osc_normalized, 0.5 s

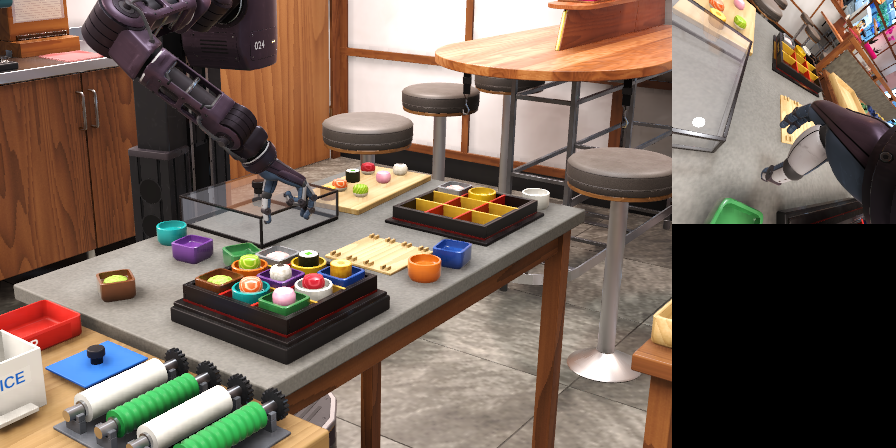R 340 -343 81, 0 -1 -100, 66 75 0, 60, tips 12 3 105, 20 75 105, 5 76 105, -8 34 56, -18 32 50. Base. Camera 1085 -1774 607, -39 86 -32, 91 41 -1

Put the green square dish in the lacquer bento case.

[-0.269, -0.419, -0.095, 0.003, 0.003, 0.084, -0.48, 0.000, 0.000, 0.000, 0.000, 0.000, 0.000, 0.000, 0.000, 0.000, 0.000, 0.000, 0.000, 0.000, 0.000, 0.000, 0.000, 0.000, 0.000]
